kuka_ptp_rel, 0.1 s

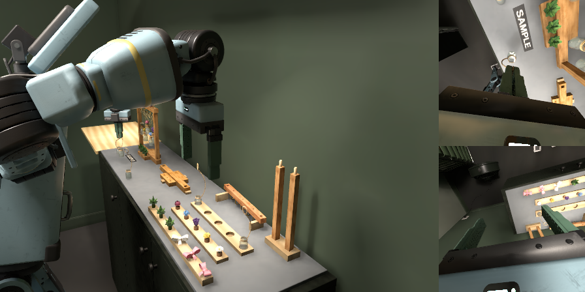R joints 24 115 5 99 118 -104 11, 310 -522 370, 0 0 -100, 1 100 0, 110. L joints 128 83 -117 106 -87 89 80, 380 490 153, 1 0 -100, 84 -54 0, 3. Torso joints 503. Base. Camera 46 -1070 602, 47 83 -31, 87 -49 1

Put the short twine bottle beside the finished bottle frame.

L: PTP_REL {A1 -0.48, A2 0.05, A3 0.57, A4 0.58, A5 -0.06, A6 0.00, A7 -6.00}
L: GRIP(0.4)
